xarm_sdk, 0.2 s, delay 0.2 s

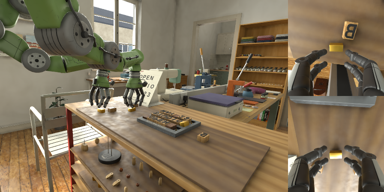R 531 113 55, 0 0 -100, -98 -18 0, 43, tips 19 -30 146, 18 29 147, -18 29 146, -18 -29 146. L 357 197 57, -17 -4 -98, 25 -97 0, 46, tips 18 31 147, 18 -31 147, -18 -31 146, -18 31 146. Base. Camera 42 -614 285, 60 78 -20, 80 -60 3
right.set_servo_cartesian([531.3, 112.8, 54.7, -179.9, 0.3, -79.4])
right.set_gripper_position(291)
right.move_thumb(18.6, -29.8, 146.5)
right.move_index(18.4, 29.3, 146.7)
right.move_middle(-18.4, 29.3, 146.3)
right.move_ring(-18.4, -29.4, 146.4)
left.set_servo_cartesian([357.4, 196.7, 57.4, 180.0, 10.1, 14.2])
left.set_gripper_position(307)
left.move_thumb(18.5, 30.7, 146.8)
left.move_index(18.4, -30.8, 146.7)
left.move_middle(-18.4, -30.8, 146.3)
left.move_ring(-18.4, 30.9, 146.3)
base.move(0.0, 0.0, 0.0)

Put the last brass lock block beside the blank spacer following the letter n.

right.set_servo_cartesian([532.4, 112.4, 39.6, -179.9, 0.2, -79.5])
right.set_gripper_position(309)
right.move_thumb(18.6, -30.8, 146.5)
right.move_index(18.4, 31.3, 146.7)
right.move_middle(-18.4, 31.3, 146.3)
right.move_ring(-18.4, -31.4, 146.4)
left.set_servo_cartesian([356.4, 196.2, 42.6, 180.0, 10.1, 14.2])
left.set_gripper_position(309)
left.move_index(18.4, -30.6, 146.7)
left.move_middle(-18.4, -31.4, 146.3)
left.move_ring(-18.4, 31.1, 146.3)
base.move(0.1, -0.1, 0.0)
